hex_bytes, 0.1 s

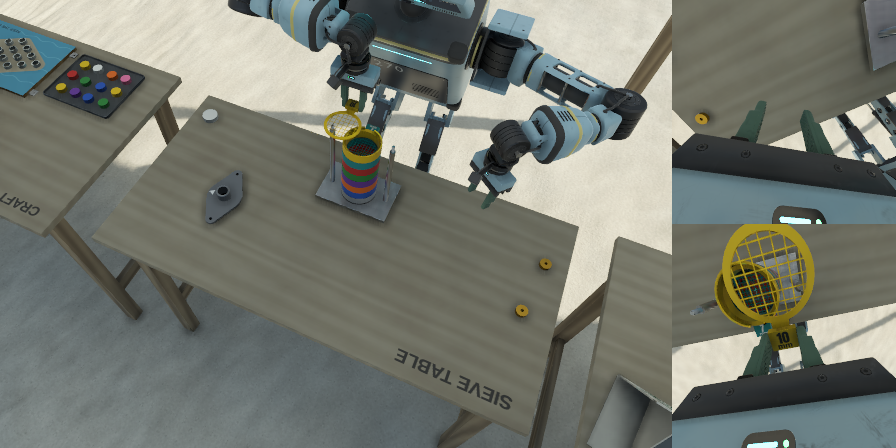R 50 941 938, 0 100 0, -91 0 40, 35. L 377 1076 747, -9 100 -4, -45 -1 90, 49. Base. Camera 1241, 0 85 52, 100 -1 0

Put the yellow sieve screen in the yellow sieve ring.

7BB75787C8047F3808FFE75C71387B80E7D57D28DB800800800
